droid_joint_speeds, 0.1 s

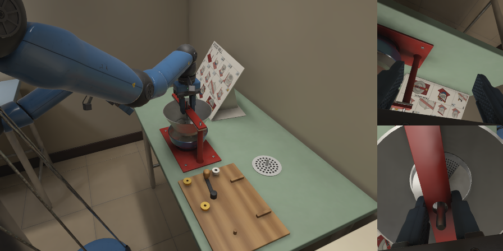R joints -31 44 48 0 -92 -46, 594 94 185, 1 0 -100, -98 22 -1, 32. L joints 14 -25 131 6 -72 -10, 396 270 186, 56 4 -83, -6 100 0, 94. Torso joints 801. Base. Camera 108 -618 721, 46 67 -58, 82 -58 -2

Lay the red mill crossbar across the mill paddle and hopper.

[0.00, 0.00, 0.00, 0.00, 0.00, 0.00, 0.47, 0.00, 0.00, 0.00, 0.00, 0.00, 0.00, 0.00, 0.000, 0.000, 0.000, 0.00]
